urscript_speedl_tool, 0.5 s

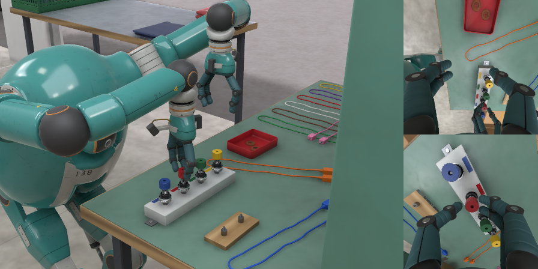R -43 607 1099, 1 100 0, -39 0 92, 30, tips 0 -24 145, 12 22 146, -12 23 147. L 49 529 1324, 0 100 0, 76 -1 -64, 69, tips 0 44 145, 12 -43 147, -12 -42 147. Base. Camera 704, 0 42 91, 100 0 0

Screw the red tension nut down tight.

speedl(in_tool([-0.005, 0.001, 0.000, 0.00, -0.02, -2.05]), a=5) # right
rq_move(209) # right
set_thumb([0.000, 0.006, 0.000]) # right
set_index([0.000, -0.008, 0.000]) # right
set_middle([0.000, -0.010, 0.000]) # right
speedl(in_tool([0.000, 0.000, 0.000, 0.00, 0.00, 0.00]), a=5) # left
rq_move(115) # left
set_thumb([0.000, 0.000, 0.000]) # left
set_index([0.000, 0.000, 0.000]) # left
set_middle([0.000, 0.000, 0.000]) # left
set_base([0.000, 0.000, 0.000])
